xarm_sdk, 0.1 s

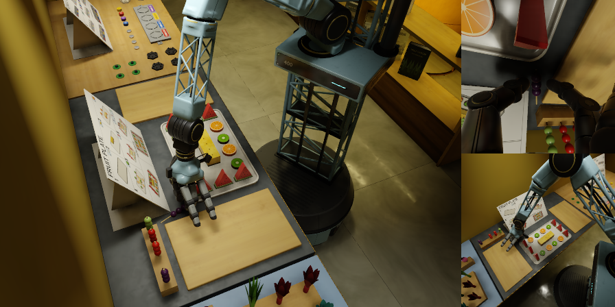R 753 -69 43, 27 10 -96, 25 95 17, 27, tips 0 -27 175, 30 125 157, 0 24 178, -30 124 157. Base. Camera 1249 510 1129, -52 -41 -75, -62 79 0
arm.set_servo_cartesian([753.4, -69.2, 42.9, 169.8, 13.2, 163.2])
arm.set_gripper_position(153)
arm.move_thumb(0.0, -26.5, 175.3)
arm.move_index(30.3, 124.7, 157.0)
arm.move_middle(0.0, 24.2, 178.1)
arm.move_ring(-30.3, 124.4, 157.3)
base.move(0.0, 0.0, 0.0)

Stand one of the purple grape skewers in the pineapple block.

arm.set_servo_cartesian([753.3, -69.5, 40.3, 170.8, 12.8, 164.1])
arm.move_thumb(0.0, -26.6, 175.3)
arm.move_index(30.3, 124.7, 157.3)
arm.move_middle(0.0, 23.4, 178.3)
arm.move_ring(-30.3, 124.8, 157.3)
